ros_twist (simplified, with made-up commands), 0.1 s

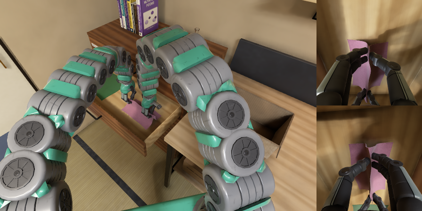R 626 -84 710, 1 -1 -100, -62 78 -2, 0, tips 0 -6 147, 12 11 148, -12 11 148. L 752 17 708, 1 -1 -100, 62 -79 2, 0, tips 0 7 147, 12 -10 148, -12 -9 148. Camera 26 -15 1488, 64 -12 -76, -19 -98 0

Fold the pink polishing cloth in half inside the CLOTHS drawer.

right_twist: {linear: {x: 0.029, y: -0.020, z: 0.119}, angular: {x: -0.42, y: -0.25, z: 0.00}}
right_gripper: {position: 0.000}
right_thumb: {thumb_x: 0.000, thumb_y: 0.000, thumb_z: 0.000}
right_index: {index_x: 0.000, index_y: 0.000, index_z: 0.000}
right_middle: {middle_x: 0.000, middle_y: 0.000, middle_z: 0.000}
left_twist: {linear: {x: 0.034, y: -0.020, z: 0.110}, angular: {x: -0.41, y: -0.27, z: -0.01}}
left_gripper: {position: 0.000}
left_thumb: {thumb_x: 0.000, thumb_y: 0.000, thumb_z: 0.000}
left_index: {index_x: 0.000, index_y: 0.000, index_z: 0.000}
left_middle: {middle_x: 0.000, middle_y: 0.000, middle_z: 0.000}
